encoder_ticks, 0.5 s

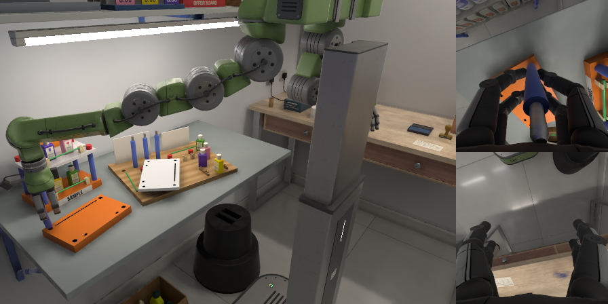R joints 100 -23 84 48 126 140 40, 10 -591 127, 0 0 -100, 97 -24 0, 126, tips 18 -74 147, 18 74 147, -18 74 147, -18 -74 147. L joints 51 62 3 19 148 105 -103, 467 665 83, -1 -4 -100, 94 -33 0, 12, tips 18 14 146, 18 -15 146, -18 -5 143, -18 5 143. Torso joints 833. Base. Camera -438 958 677, 57 -70 -44, -77 -64 2
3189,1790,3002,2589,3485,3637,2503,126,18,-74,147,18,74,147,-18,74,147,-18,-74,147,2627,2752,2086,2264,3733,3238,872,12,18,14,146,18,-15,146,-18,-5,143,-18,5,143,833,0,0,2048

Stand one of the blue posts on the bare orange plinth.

3189,1791,3001,2589,3485,3637,2502,126,18,-74,147,18,74,147,-18,74,147,-18,-74,147,2626,2676,2168,2291,3711,3284,851,0,18,-4,138,18,10,135,-18,8,136,-18,-8,136,833,0,0,2048
